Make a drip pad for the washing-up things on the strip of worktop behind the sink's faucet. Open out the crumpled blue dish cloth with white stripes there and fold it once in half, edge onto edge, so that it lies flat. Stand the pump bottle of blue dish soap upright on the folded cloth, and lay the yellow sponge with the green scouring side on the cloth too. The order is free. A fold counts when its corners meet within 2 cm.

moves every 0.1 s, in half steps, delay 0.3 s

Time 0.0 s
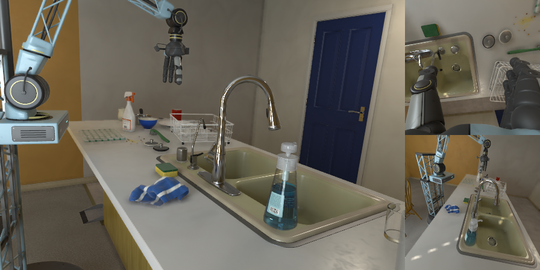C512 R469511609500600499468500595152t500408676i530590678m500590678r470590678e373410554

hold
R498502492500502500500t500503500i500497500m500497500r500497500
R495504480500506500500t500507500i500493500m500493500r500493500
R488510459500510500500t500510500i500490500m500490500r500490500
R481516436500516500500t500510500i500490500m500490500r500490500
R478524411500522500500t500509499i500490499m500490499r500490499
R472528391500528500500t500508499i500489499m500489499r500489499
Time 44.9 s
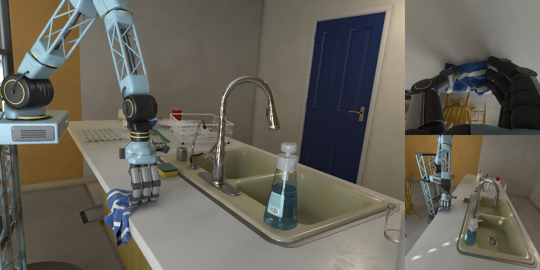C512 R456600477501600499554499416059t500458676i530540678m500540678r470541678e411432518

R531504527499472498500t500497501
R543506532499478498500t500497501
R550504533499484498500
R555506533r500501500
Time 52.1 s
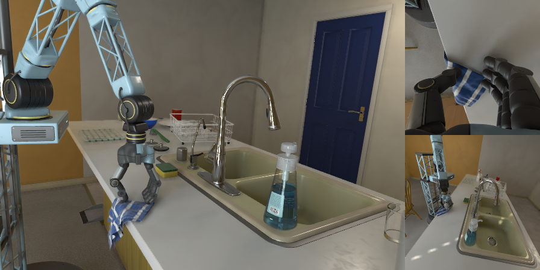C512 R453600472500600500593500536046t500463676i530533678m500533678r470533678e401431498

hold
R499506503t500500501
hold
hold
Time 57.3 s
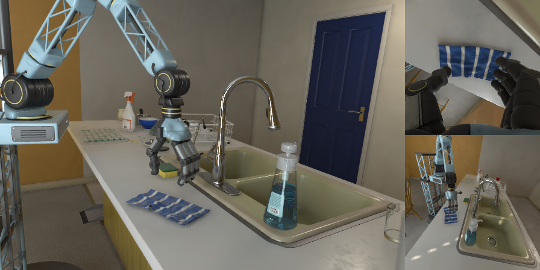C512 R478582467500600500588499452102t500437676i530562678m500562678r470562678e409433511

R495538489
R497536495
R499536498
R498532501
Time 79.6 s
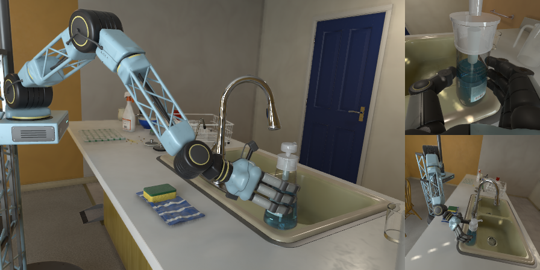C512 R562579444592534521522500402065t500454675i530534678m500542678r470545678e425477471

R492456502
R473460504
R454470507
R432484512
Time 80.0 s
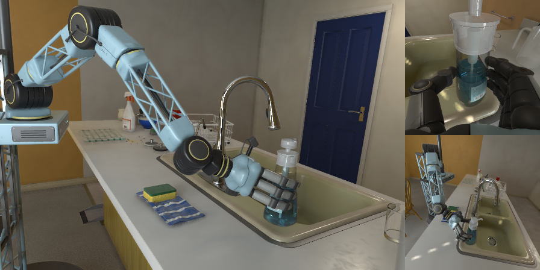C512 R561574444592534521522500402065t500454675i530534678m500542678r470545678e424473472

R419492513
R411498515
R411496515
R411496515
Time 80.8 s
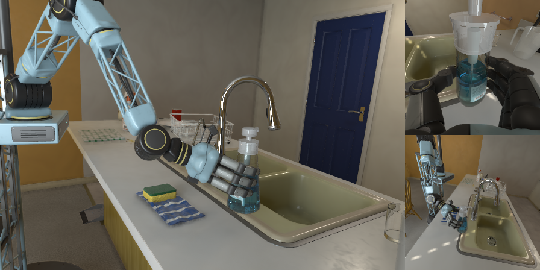C512 R531571449592534520521500402065t500454675i530534678m500542678r470545678e409454472

R412498517
R411498515
R411498515
R411498515
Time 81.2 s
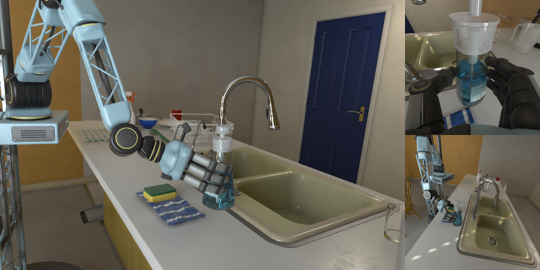C512 R512571453592534520521500402065t500454675i530534678m500542678r470545678e402447473

R413500514
R428506513
R446514509
R467524505
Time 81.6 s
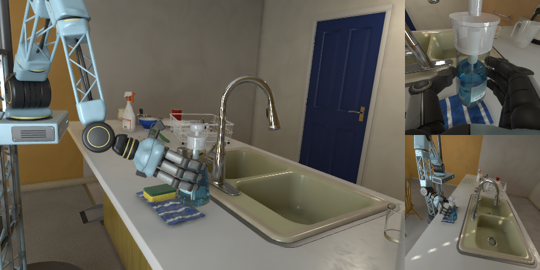C512 R494571456592534520521500402065t500454675i530534678m500542678r470545678e395442473

R482530504
R493528504
R498522501
R497510499
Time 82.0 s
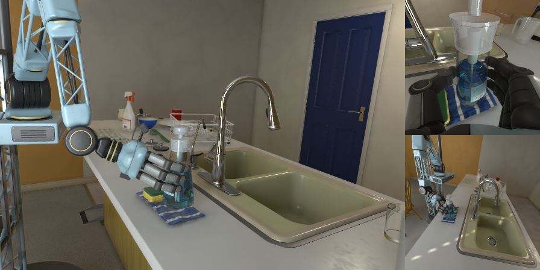C512 R486575457592534521522500402065t500454675i530534678m500542678r470545678e394443470

R497502499
R498498501
hold
hold
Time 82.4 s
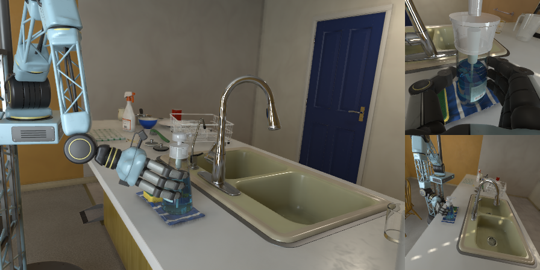C512 R486579457592534521522500402065t500454675i530534678m500542678r470545678e396446468

R498502501
R498506501
R500508500
R500506500
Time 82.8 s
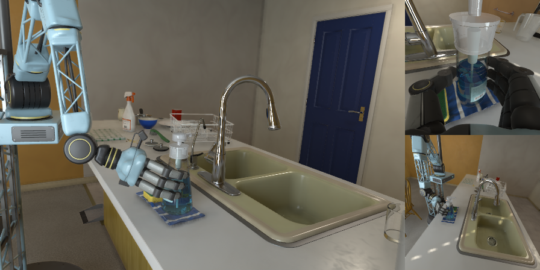C512 R486579457592534521522500402065t500454675i530534678m500542678r470545678e396446468

R498508501
R498496501
hold
hold
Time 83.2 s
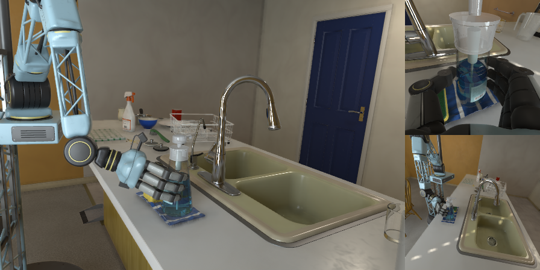C512 R486581457592534521522500402065t500454675i530534678m500542678r470545678e397448467

hold
hold
hold
R500500500t500512498i500493499m500493499r500494499
Rt500499500i500499500m500499500r500499500
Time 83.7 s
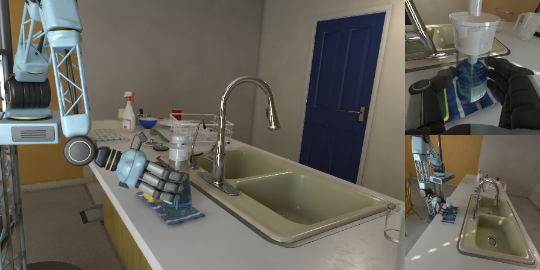C512 R486580457592534521522500402065t500454675i530534678m500542678r470545678e396447468

Ri500501500m500501500r500501500
hold
Rt500501500i500501500m500501500r500501500
Rt500501500i500501500m500501500r500501500
Rt500496500i500505500m500505500r500505500
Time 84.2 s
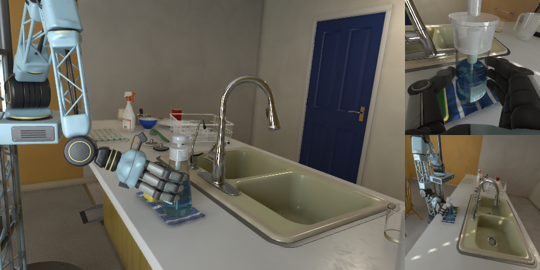C512 R486580457592534521522500402070t500451676i530536678m500544678r470547678e397447468

Rt500492500i500513500m500509500r500509500
Rt500487500i500520499m500512500r500511500
Rt500488500i500519500m500511500r500511500
Rt500489500i500515500m500511500r500511500
Ri500509500r500507500
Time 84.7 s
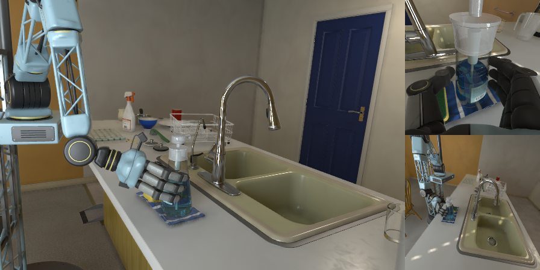C512 R486580457592534521522500402088t500442676i530551678m500554678r470557678e397447468

Rt500497500r500503500
Rr500499500
hold
hold
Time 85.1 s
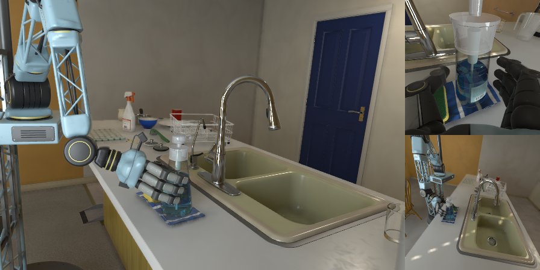C512 R486580457592534521522500402104t500435676i530562678m500562678r470564678e397447468

R496496500
R486494498
R470488495
R457484490
R449480487
R446480487
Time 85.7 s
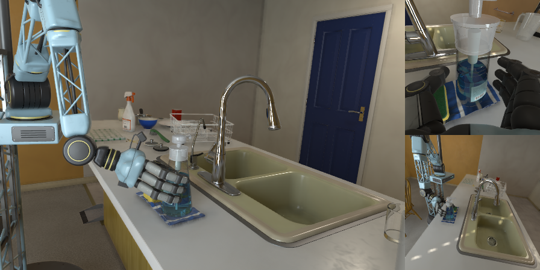C512 R483579457592534521522500402104t500435676i530563678m500563678r470563678e395446468

R447478488
R447476488
R447470488
R444462486
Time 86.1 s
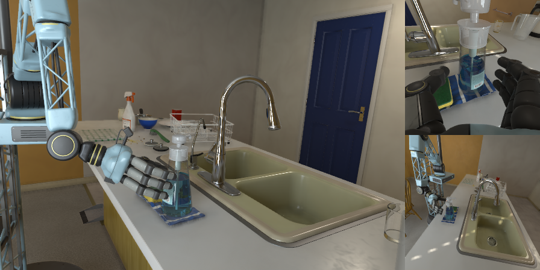C512 R474576454592534520522500402104t500435676i530563678m500563678r470563678e388441468

R442454487
R439448486
R440448487
R445450487
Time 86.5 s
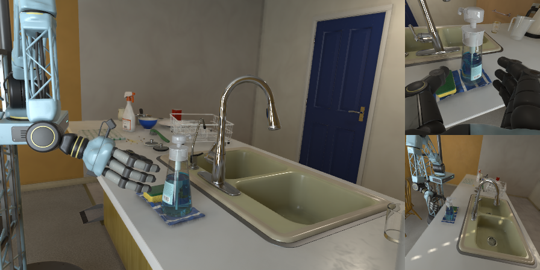C512 R462569452592534521522500402104t500435676i530563678m500563678r470563678e380435470

R457458490
R470470493
R482484496
hold
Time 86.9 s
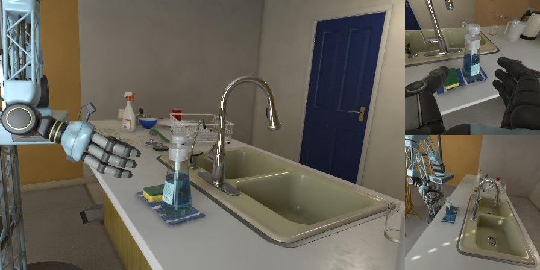C512 R450558449592534520522500402104t500435676i530563678m500563678r470563678e371427476

hold
hold
hold
hold
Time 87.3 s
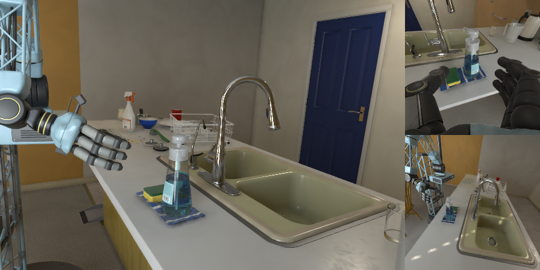C512 R447555449592534521522500402104t500435676i530563678m500563678r470563678e369426477

hold
hold
hold
hold
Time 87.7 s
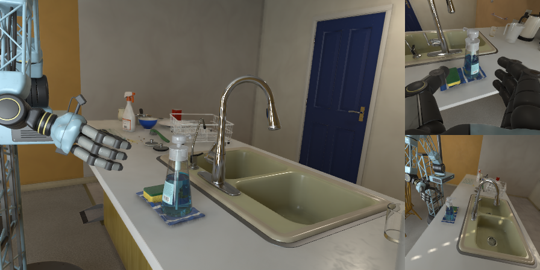C512 R447555449592534521522500402104t500435676i530563678m500563678r470563678e369426477

hold
hold
hold
hold
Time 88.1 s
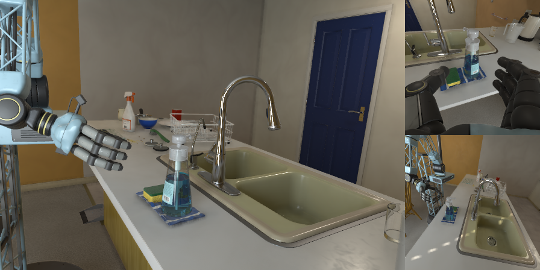C512 R447555449592534521522500402104t500435676i530563678m500563678r470563678e369426477

done
